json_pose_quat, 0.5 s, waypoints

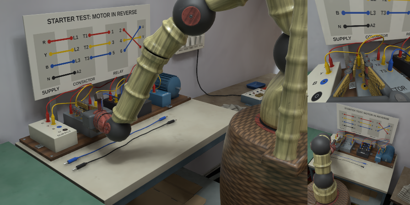R 743 183 104, 98 -17 -6, -17 -98 -1, 11. Base. Camera -239 847 561, 63 -69 -35, -74 -67 -1
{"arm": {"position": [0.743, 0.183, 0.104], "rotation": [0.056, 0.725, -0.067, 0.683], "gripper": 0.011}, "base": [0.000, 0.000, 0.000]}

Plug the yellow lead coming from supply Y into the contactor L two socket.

{"arm": {"position": [0.740, 0.182, 0.088], "rotation": [0.057, 0.735, -0.066, 0.672], "gripper": 0.000}}
